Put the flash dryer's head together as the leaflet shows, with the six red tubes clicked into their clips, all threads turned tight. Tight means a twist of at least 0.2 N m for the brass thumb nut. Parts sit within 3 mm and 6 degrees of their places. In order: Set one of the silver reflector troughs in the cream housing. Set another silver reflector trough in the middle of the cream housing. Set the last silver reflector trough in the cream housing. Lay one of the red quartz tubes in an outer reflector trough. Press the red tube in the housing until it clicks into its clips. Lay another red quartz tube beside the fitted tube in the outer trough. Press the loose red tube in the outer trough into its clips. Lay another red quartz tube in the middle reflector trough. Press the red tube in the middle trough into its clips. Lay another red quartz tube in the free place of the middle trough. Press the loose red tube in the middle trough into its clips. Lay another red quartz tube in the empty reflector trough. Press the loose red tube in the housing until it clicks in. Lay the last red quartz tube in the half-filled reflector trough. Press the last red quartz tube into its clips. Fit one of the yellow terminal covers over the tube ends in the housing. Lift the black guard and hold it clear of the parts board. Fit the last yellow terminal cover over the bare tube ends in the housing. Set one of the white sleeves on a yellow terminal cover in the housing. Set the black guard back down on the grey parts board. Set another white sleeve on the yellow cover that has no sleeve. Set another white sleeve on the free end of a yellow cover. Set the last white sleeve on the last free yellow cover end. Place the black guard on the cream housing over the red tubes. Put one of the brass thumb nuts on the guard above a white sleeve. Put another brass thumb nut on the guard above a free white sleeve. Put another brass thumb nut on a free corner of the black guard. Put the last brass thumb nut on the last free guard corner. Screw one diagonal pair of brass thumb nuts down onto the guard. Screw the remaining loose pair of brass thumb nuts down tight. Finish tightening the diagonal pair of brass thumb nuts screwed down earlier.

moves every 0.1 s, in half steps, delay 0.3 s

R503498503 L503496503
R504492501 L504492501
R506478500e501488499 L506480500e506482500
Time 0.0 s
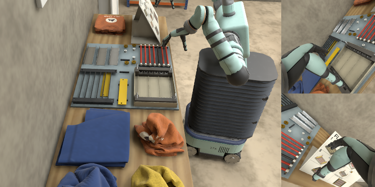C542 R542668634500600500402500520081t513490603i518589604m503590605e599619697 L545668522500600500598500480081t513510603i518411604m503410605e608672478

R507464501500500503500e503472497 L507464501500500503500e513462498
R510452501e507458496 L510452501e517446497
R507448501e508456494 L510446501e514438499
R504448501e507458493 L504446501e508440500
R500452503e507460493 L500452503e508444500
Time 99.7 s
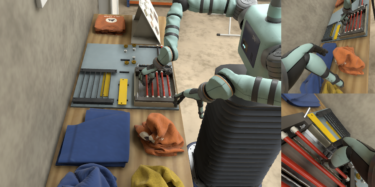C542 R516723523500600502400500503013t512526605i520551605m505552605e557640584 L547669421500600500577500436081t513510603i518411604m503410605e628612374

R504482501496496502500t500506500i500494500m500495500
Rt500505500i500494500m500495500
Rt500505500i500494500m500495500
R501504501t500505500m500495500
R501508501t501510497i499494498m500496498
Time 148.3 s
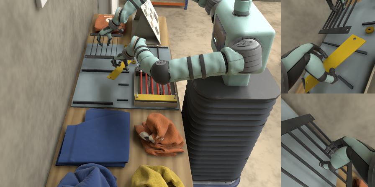C542 R456712596500600500400500501025t512520604i520558605m505558605e538625616 L482712537500600500589500455022t514485591i514437592m505463553e527656456

L556492516500538500500
L556492516501536499500
L556492516501536499500e497490500
L556492516500538500500e497488503
L554492515500538500500
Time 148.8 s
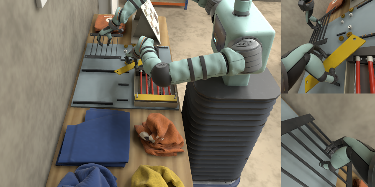C542 R456712596500600500400500501025t512520604i520558605m505558605e538625616 L497711542500600500567500426022t514485591i514437592m505463553e527656452

L556490516500538500500
L556492516500538500500
L556492516501538499500
L554492515501536499500
L550494514500536500500
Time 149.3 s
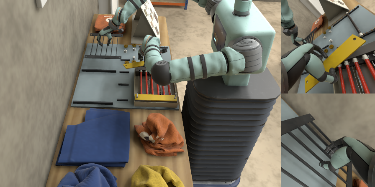C542 R456712596500600500400500501025t512520604i520558605m505558605e538625616 L512710548499600500537500407022t514485591i514437592m505463553e526654453

L541502511499530499500
L531516507500520500500
L521520503500510500500
hold
hold
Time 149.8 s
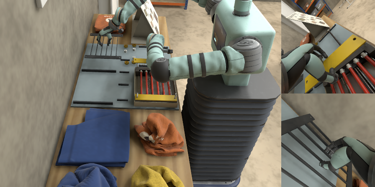C542 R456712596500600500400500501025t512520604i520558605m505558605e538625616 L525710552500600500505500400022t514485591i514437592m505463553e526653456

hold
hold
hold
L501498499
hold
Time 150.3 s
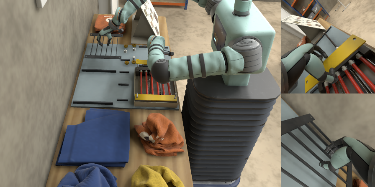C542 R456712596500600500400500501025t512520604i520558605m505558605e537625616 L527713553500600500500500400022t514485591i514437592m505463553e527655458

hold
L503496497
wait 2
L501500496500500494500
L501502496500502489500
L503506497500502492500
L503508497501500496500
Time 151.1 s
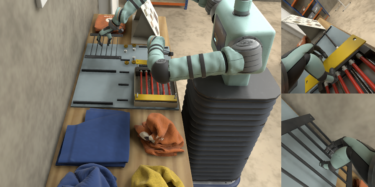C542 R456712596500600500400500501025t512520604i520558605m505558605e538625616 L527713553501600500500500400022t514485591i514437592m505463553e527655458

L503510497
L503510497
L504506498
hold
hold
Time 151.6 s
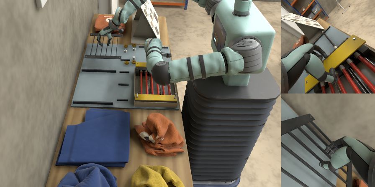C542 R456712596500600500400500501025t512520604i520558605m505558605e537625616 L527716552507600500500500400022t514485591i514437592m505463553e527658457

hold
L501510499
L501522499
L503522497
L503516497
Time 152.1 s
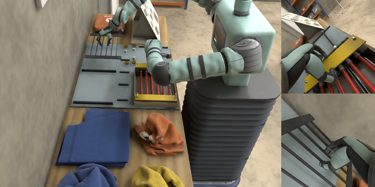C542 R456712596500600500400500501025t512520604i520558605m505558605e538625616 L527718553507600500500500400022t514485591i514437592m505463553e528659458

L503508497
hold
hold
hold
Lt500496499i500504499
